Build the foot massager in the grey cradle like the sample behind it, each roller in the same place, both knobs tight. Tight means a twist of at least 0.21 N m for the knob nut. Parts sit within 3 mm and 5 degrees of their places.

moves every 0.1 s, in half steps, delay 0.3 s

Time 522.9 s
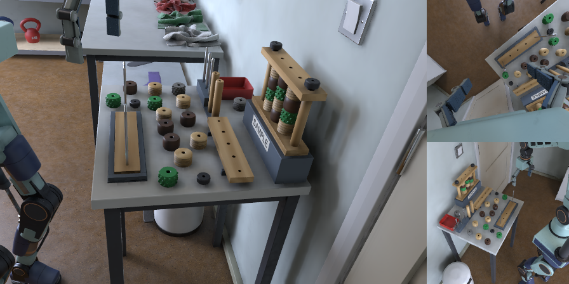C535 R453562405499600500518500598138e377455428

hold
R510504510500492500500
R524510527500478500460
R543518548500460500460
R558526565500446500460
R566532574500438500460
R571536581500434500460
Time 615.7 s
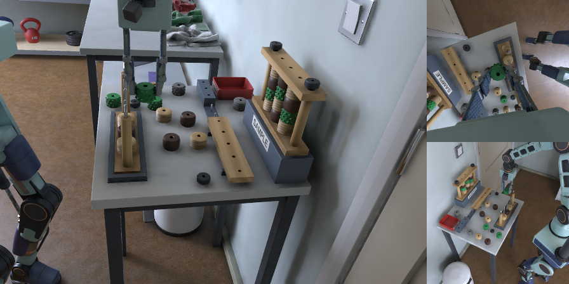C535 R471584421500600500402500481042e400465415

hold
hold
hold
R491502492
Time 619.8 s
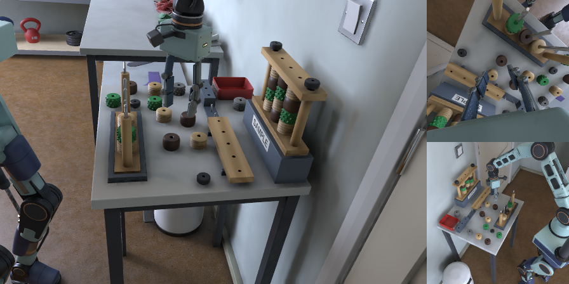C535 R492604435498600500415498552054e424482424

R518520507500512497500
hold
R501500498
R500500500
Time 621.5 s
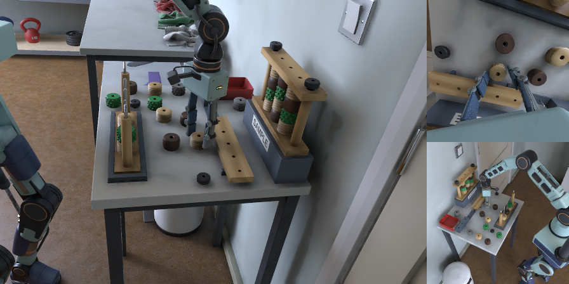C535 R504627440499600500432500574054e437500430

hold
hold
hold
hold
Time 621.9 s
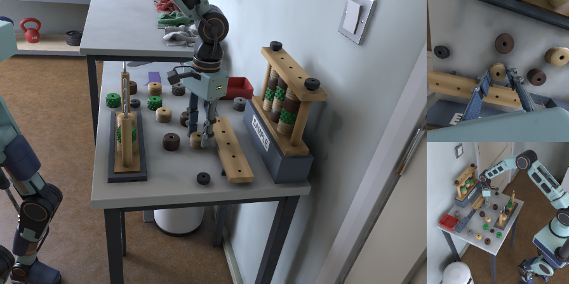C535 R504627441499600500432499574042e437500430

R494472498500496500500
R486442499500490500500
R467418499500476500500
R450410498500460500500
R436412497500452500500
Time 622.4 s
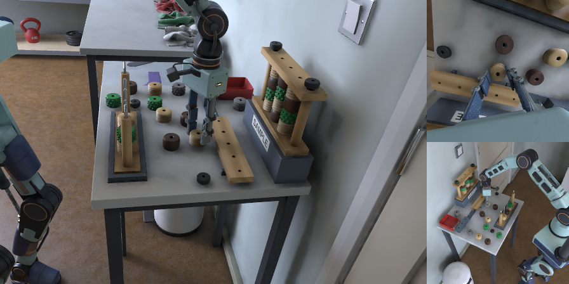C535 R503623440500600500431500572041e436498430

R428416496500446503500
R423424497500442503500
R420428497500438503500
R414432498500434503500
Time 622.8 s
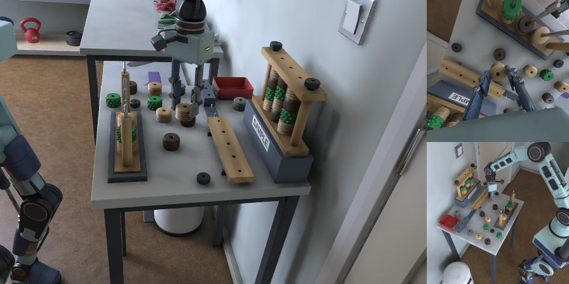C535 R491604440501600500412501548041e424482427

R416438499500434503500
R433454497500446503500
R450468498500460503500
R474484500500480503500
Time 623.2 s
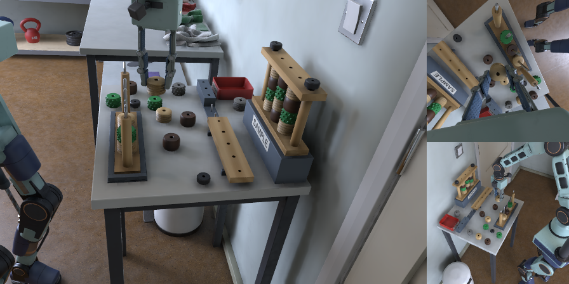C535 R474589440500600500400500503041e407468423

R492494501
hold
R500500500
hold
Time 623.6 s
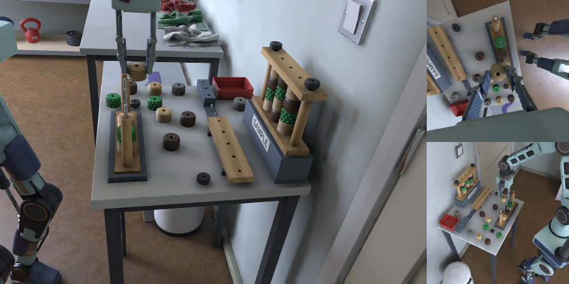C535 R465582439500600500402500478041e395461423

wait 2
R492502491
R482504481
R476508476
R476512478
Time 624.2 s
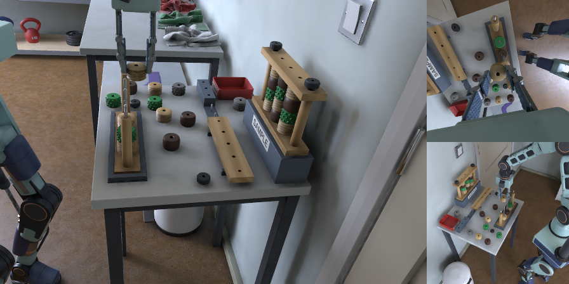C535 R464582439499600500402499479041e395461423

R486514486
R492518494
R497522497
R500528500
